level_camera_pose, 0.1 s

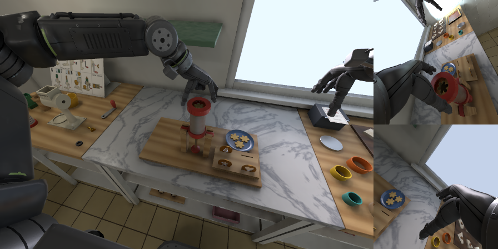R 344 219 300, 0 100 0, 25 0 97, 81, tips 13 -10 103, 18 89 104, 3 90 105, -11 90 102, -24 88 86. L 37 268 364, -1 100 0, -97 -1 -24, 81, tips 13 9 104, 20 -88 105, 5 -88 105, -8 -34 53, -18 -33 49. Base. Head 14 46. Camera 1359, 0 72 70, 100 0 0
R586555325500600500525500597081t500500500i500500500m500500500r500500500l500500500 L509567341499600500403499476081t500500500i500500500m500500500r500500500l500500500 B500500500 E500500

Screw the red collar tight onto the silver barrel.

L509567341500600499424500435081i499500500r500500502
